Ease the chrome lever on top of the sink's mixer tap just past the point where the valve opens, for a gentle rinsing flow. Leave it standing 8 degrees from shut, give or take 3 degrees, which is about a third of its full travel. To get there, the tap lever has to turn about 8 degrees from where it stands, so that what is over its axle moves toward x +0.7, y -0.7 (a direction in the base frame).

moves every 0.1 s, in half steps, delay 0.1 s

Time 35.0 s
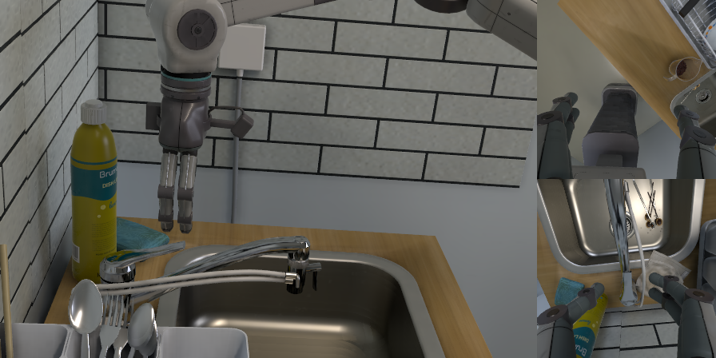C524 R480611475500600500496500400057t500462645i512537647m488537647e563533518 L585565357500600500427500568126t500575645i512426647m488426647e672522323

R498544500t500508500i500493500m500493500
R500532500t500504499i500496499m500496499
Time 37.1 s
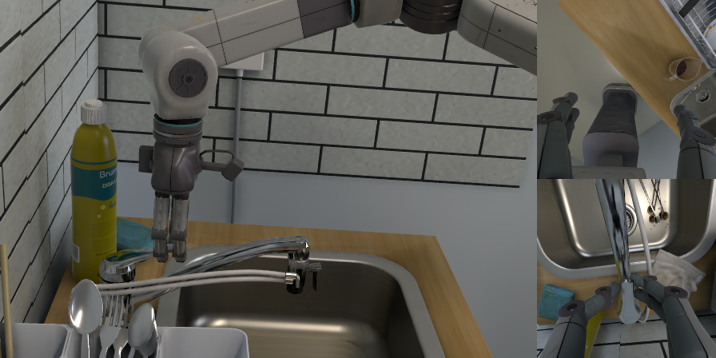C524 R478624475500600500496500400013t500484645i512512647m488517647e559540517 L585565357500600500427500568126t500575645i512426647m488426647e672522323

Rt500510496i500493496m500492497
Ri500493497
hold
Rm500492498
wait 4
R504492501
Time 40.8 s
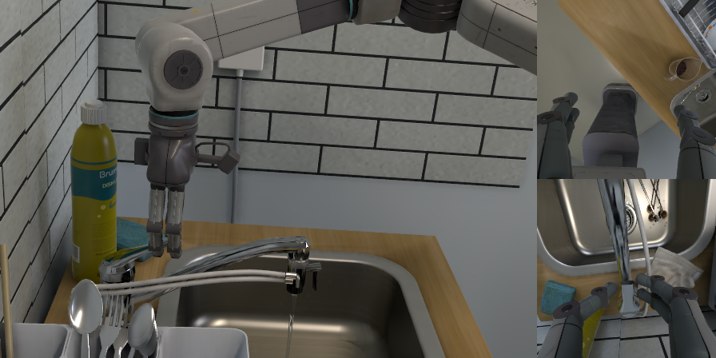C524 R477621475500600500496500400025t500478645i512521647m488521647e559540517 L585565357500600500427500568126t500575645i512426647m488426647e672522323

R506468501t500486500i500514500m500514500
R510456501t500483500i500517500m500517500
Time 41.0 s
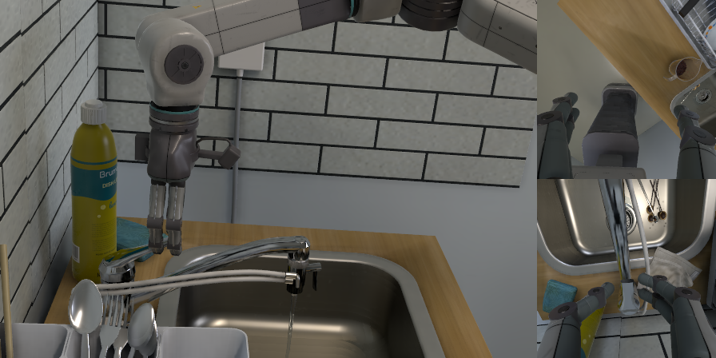C524 R477619475500600500496500400036t500472645i512526647m488526647e559539517 L585565357500600500427500568126t500575645i512426647m488426647e672522323

R516444500t500486500i500515500m500514500
R526434498
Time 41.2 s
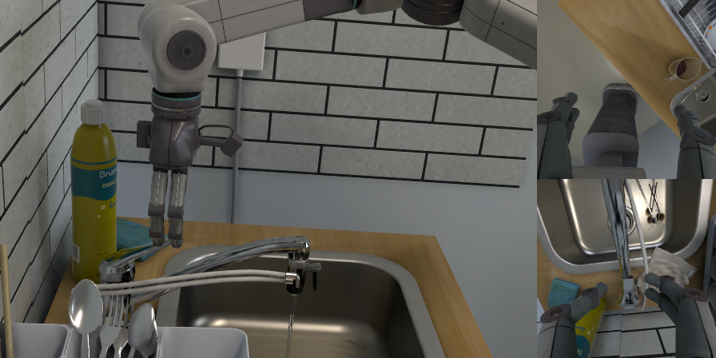C524 R478614475500600500496500400056t500462645i512536647m488536647e560537517 L585565357500600500427500568126t500575645i512426647m488426647e672522323

R540428498
R556428498
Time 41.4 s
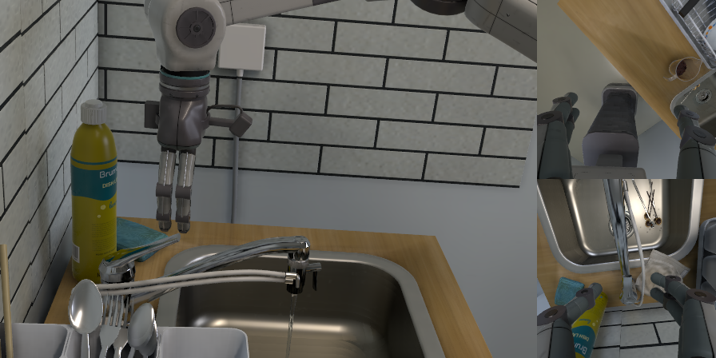C524 R480607475500600500496500400067t500457645i512542647m488541647e562534518 L585565357500600500427500568126t500575645i512426647m488426647e672522323

R566440497m500501500
R566456497
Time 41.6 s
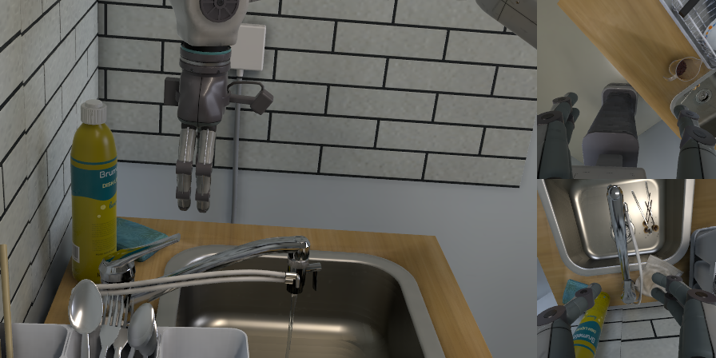C524 R487600475500600500496500400069t500456645i512543647m488542647e567529521 L585565357500600500427500568126t500575645i512426647m488426647e672522323

R560468497
R548480497
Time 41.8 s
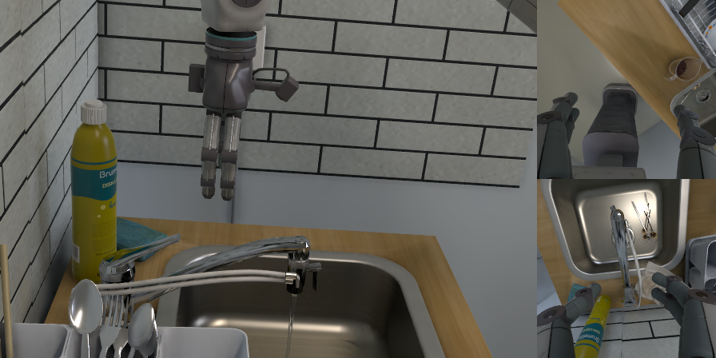C524 R494596474499600500496500400069t500456645i512543647m488542647e572525524 L585565357500600500427500568126t500575645i512426647m488426647e672522323

R534486497
R518492499
